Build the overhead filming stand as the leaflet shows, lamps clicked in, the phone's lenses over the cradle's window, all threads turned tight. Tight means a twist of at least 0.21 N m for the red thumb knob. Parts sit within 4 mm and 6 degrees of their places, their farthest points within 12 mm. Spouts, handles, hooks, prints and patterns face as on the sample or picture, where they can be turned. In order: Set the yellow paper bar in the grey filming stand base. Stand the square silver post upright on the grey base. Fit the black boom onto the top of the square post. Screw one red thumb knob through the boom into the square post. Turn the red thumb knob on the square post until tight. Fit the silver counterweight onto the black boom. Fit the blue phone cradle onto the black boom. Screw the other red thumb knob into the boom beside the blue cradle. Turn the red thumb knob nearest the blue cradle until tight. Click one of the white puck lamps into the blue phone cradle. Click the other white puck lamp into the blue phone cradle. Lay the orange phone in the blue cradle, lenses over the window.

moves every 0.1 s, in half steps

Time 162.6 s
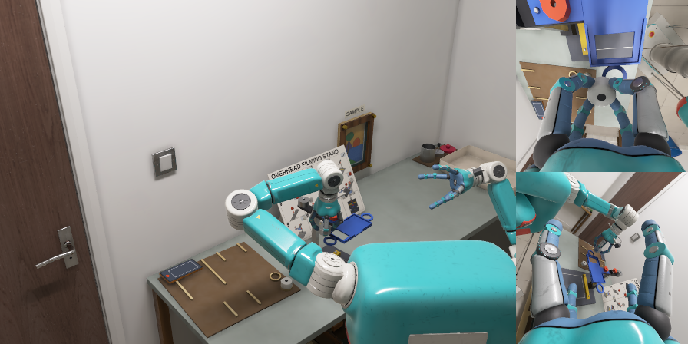C528 R634711617405507471470498595126t500427623i572500623m500572623r428500623e709765595 L551746613499599510600502492032t500522622i522500622m500476622r477500622e483707581

L532514483487484501500
L517514490492490502500
hold
hold
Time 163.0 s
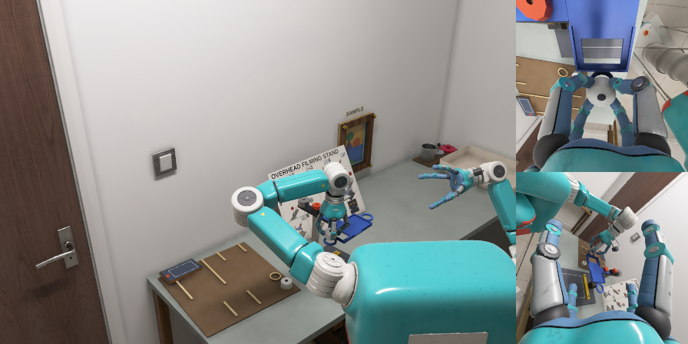C528 R634711617405507471470498595126t500427623i572500623m500572623r428500623e709765595 L554748611498600505600502498032t500522622i522500622m500476622r477500622e488707586

L499498498
hold
L499500498
L499504498498500501500
L500508500
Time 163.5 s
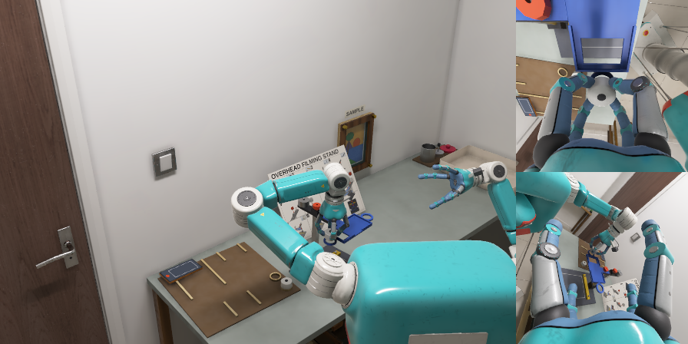C528 R634711617405507471470498595126t500427623i572500623m500572623r428500623e709765595 L554749611498600504600502498032t500522622i522500622m500476622r477500622e488708586

L500508500
L499508498
L499508498
L500512496502500499500
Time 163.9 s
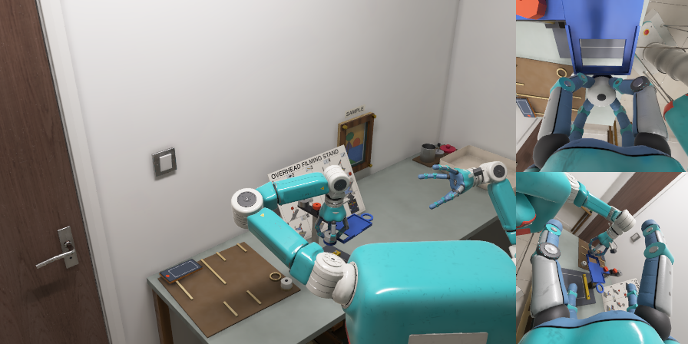C528 R634711617405507471470498595126t500427623i572500623m500572623r428500623e709765595 L554752612498600504600502498032t500522622i522500622m500476622r477500622e487709586

L502520490507500501500
L501524488510500502500
L502528490507500501500
L501526493
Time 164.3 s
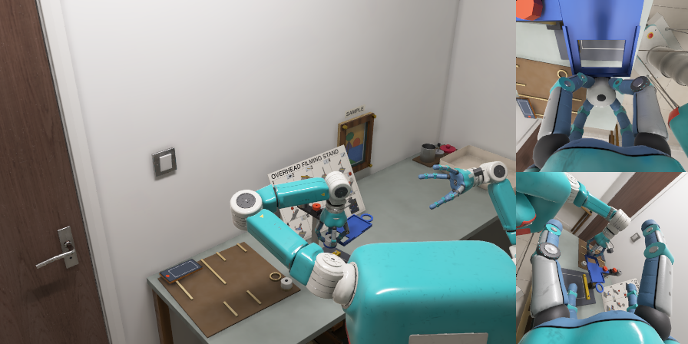C528 R634711617405507471470498595126t500427623i572500623m500572623r428500623e709765595 L554755610497599510600503499032t500521622i522500622m500476622r477500622e487710586

L500522496500500500500
hold
hold
L500526496
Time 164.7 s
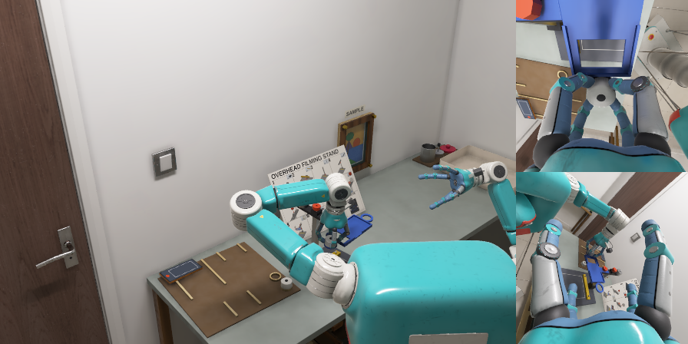C528 R634711617405507471470498595126t500427623i572500623m500572623r428500623e709765595 L554755610497599511600503499032t500521622i522500622m500476622r478500621e486710585

L500530496
L500532496499502503500
hold
L499518498496500500500i457500464m500544464r542500466
